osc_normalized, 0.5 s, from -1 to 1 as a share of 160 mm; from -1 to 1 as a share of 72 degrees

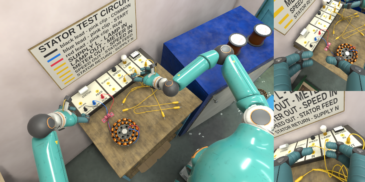R 639 -141 121, 91 -5 -42, -18 -94 -28, 30, tips 0 -24 129, 12 23 131, -12 23 131. L 637 214 217, 23 -46 -86, -92 -39 -4, 29, tips 0 24 130, 12 -23 131, -12 -22 131. Base. Camera 253 241 942, 34 -32 -88, -73 -68 -3

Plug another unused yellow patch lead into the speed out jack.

[-0.044, 0.417, 0.008, 0.229, 0.292, -0.211, 0.54, 0.000, 0.000, 0.000, 0.000, 0.000, 0.000, 0.000, 0.000, 0.000, 0.000, 0.000, 0.000, 0.000, 0.000, 0.000, 0.53, 0.000, 0.000, 0.000, 0.000, 0.000, 0.000, 0.000, 0.000, 0.000, 0.000, 0.000, 0.000]
